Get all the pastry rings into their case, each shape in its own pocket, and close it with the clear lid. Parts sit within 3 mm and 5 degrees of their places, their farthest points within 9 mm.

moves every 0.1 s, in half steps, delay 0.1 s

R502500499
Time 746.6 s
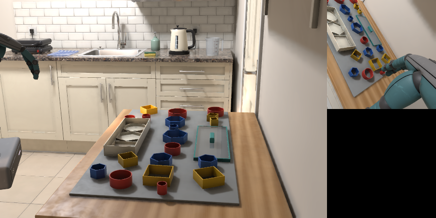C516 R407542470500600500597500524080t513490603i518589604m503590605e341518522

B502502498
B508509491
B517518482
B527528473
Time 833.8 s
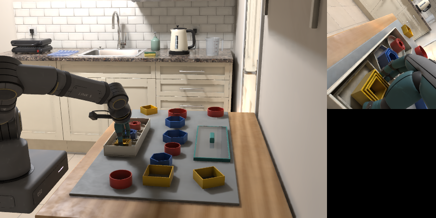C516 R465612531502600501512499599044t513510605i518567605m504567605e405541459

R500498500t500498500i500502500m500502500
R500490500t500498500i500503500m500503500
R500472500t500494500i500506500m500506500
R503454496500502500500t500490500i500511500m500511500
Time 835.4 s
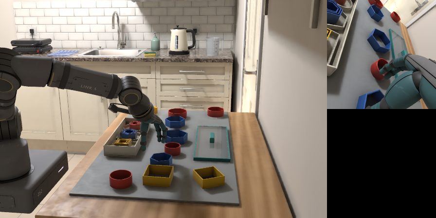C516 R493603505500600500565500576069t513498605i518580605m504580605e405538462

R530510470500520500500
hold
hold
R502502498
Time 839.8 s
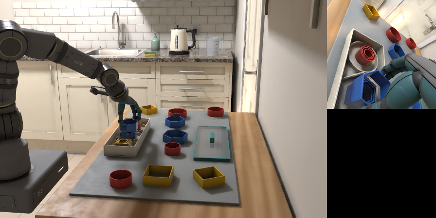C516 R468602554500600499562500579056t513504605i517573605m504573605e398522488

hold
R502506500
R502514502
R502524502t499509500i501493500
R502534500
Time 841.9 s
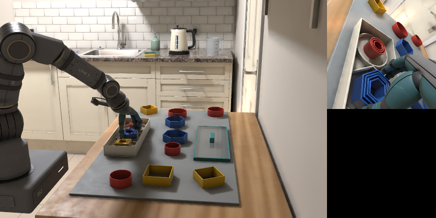C516 R468611555500600499561500579056t513504605i518572605m504573605e403524488

Rt499500500i500499500m500500501
Rt499499500i500501500m500501500
Rt499498500i500502500m500502500
R500498498t500498500i500503500m500503499
R500490498t500497500i500503500m500503500
R502468498t500495500i500507500m500506500
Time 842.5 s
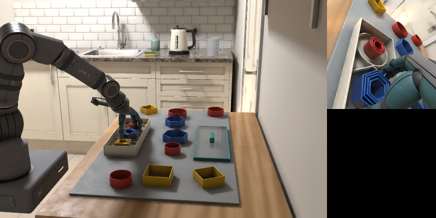C516 R468611555500600499561501579060t512502604i518575605m504575606e403524488

R507448493500498500500
R537448471
R569460443
R598478419
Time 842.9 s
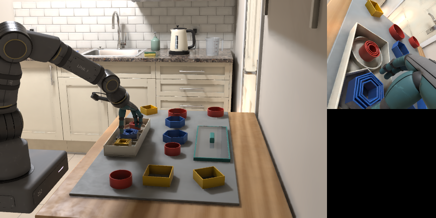C516 R469606554500600499561501579071t512497604i518581605m504581606e401523487

R615490406502498500500
R618496402t501500500
R620500400
R613504405500498500500
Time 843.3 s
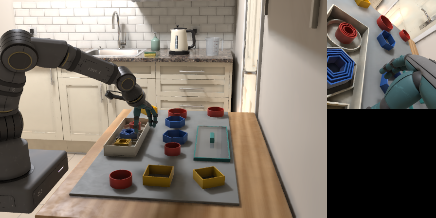C516 R487603540500600500560500580072t512497604i518581605m504581606e411532477

R604506412
R584512429
R564514445
R538514467
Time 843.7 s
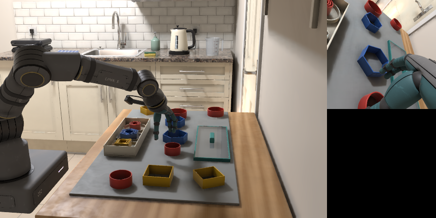C516 R502604527500600500559500581072t513497604i518581605m504581606e419540473

hold
hold
R502500498
hold
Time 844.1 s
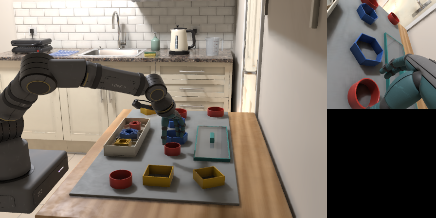C516 R506605524500600500559500581072t513497604i518581605m504581606e421542473

hold
hold
hold
R500498500
R500496502
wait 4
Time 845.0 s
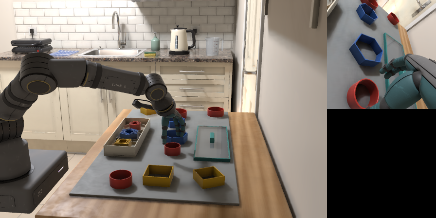C516 R506605524500600500559500581072t513497604i518581605m504581606e421542473

R500512498t500505500i500495500m500496500
R500524498
R500536498t500503500i500498500m500500499
R500540498t500505500i499497500m500499499
R500534498t500501500i500499500m500499500
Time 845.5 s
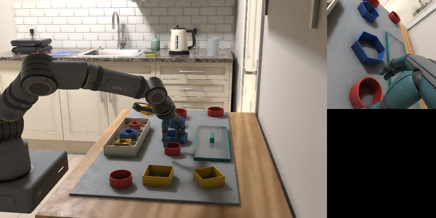C516 R506609524500600500559500581064t513502605i518577605m504579605e422543473

R500526498
hold
Rm500499500
hold
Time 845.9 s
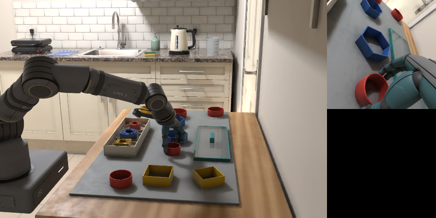C516 R506612524500600500559500581061t513503605i518576605m504577605e423544472

hold
R500500500
hold
Rt500503500i500497500m500497500
Rt500505500i500495500m500495500
Ri500495500m500495500
Rt500505500i500495500m500495500
Rt500504500i500496500m500495500
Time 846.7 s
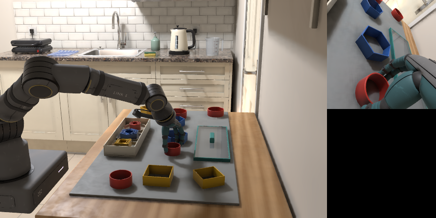C516 R506612524500600500559500581053t513507605i518572605m504572605e423544472

Rm500499500
Rt500507500i500495500m500499500
Rt500508500
R500496498t500509500i499494500m500497500
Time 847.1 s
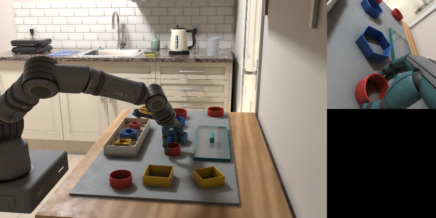C516 R506612524500600500559500581048t513509605i518570605m504570605e423544472

R500476498t500508499
R498450502e490490499
R486426520i500493499e481474509
R471418542
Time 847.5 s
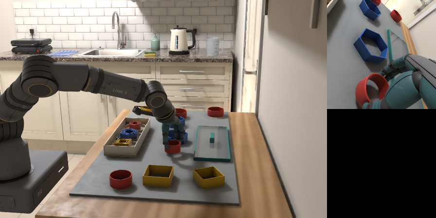C516 R505609524500600500559500581047t513509604i518569605m504570605e422543472

R451434573
R436458599
R426480614500502500500
R421494623
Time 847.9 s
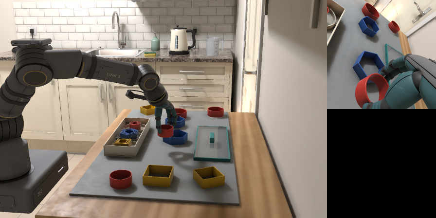C516 R497599537501600500559500580047t512509604i518569605m504569606e417535478

R417498624
R417500624
R417500624t502509500i499495500
R419500623502502500500
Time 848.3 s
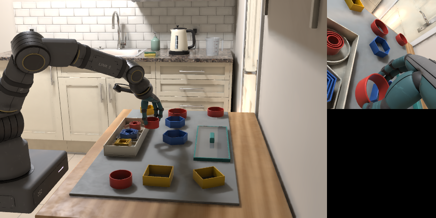C516 R485599556501600499560500580047t513509604i518569605m504569606e412528488

R424500617
R431498606
R444498584500502500500
R458498564
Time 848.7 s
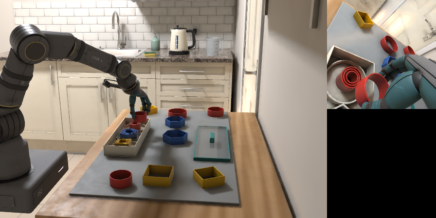C516 R474599573501600500561500579047t514509605i518569605m504569606e409525498

R473500540t499508499m500498499
hold
hold
hold
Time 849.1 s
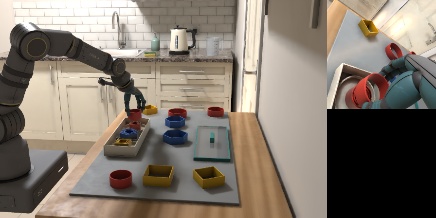C516 R471599578501600500561500579047t513509604i518569605m503569605e408524501

hold
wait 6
B500500501
B501500502
hold
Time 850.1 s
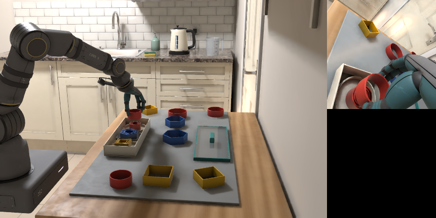C516 R471599578501600500561500579047t513509604i518569605m503569605e408524501

hold
hold
hold
R501502496502500502500
R501506496504500503500
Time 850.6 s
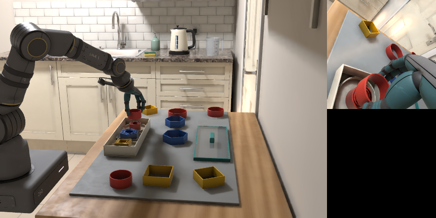C516 R471599579501600500561500579047t513509604i518569605m503569605e408524501

R501516494
R501526496
R501540496
R502552498
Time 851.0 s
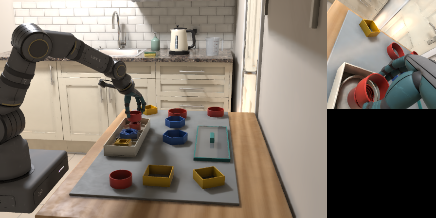C516 R471602578499600501561499579047t513509604i518569605m503569605e410525500

R502552498
R500546498
R500532498
R500522498
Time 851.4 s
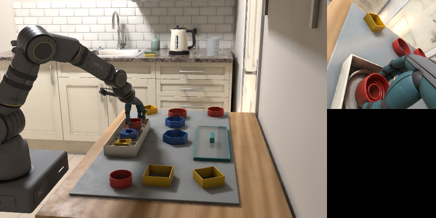C516 R471610578499600501561499579047t513509604i518569605m503569605e413527501

hold
hold
hold
hold
Rt500506500i500495500m500498500
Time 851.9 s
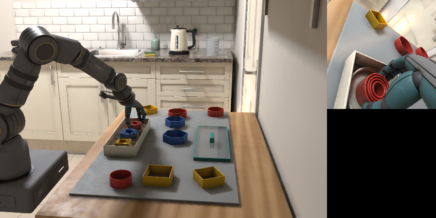C516 R471611578499600501561499579048t513509604i518569605m503570605e413527502

Rt500502500i500498500m500499500
R500500498500502500500t500499500i500501500m500501500
Rt500499500i500502500m500502500
R500496498t500498500i500502500m500503500
R502488498t500498500i500503500m500503500
R502468500t500494500i500505500m500506500
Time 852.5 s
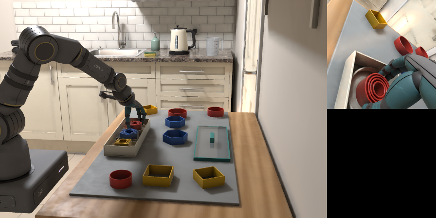C516 R471611578499600501562499579052t513507604i518572605m503572605e413527502

R503448508502502502500t500493500i500506500m500506500
R509448541507506507500
R518460580512514515500t500497500
R525478618517518520500
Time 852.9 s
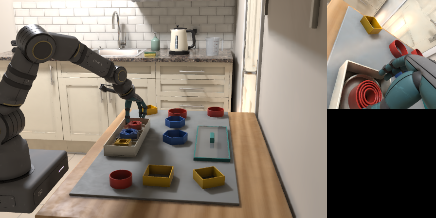C516 R472604583497600504564499577064t513501604i518577605m503578605e413527503

R531490635519522522500
R532496643521524522500
R530500645523524521500
R531500647523526521500
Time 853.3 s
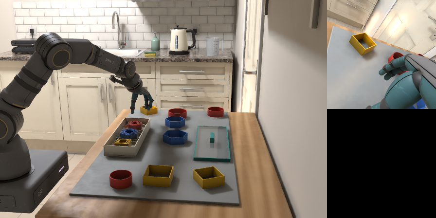C516 R476603604486598515572500569065t512500604i518578605m503578605e422535515

R530502645525524519500
R529502637522524517500
R526504624522522515500
R521508600518518512500
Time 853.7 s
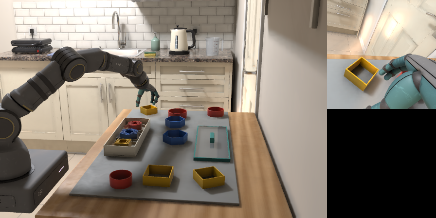C516 R480603623479594526579501561065t512500604i518578605m503578605e426545527

R515512575515514508500
R510512545511510505500
hold
hold
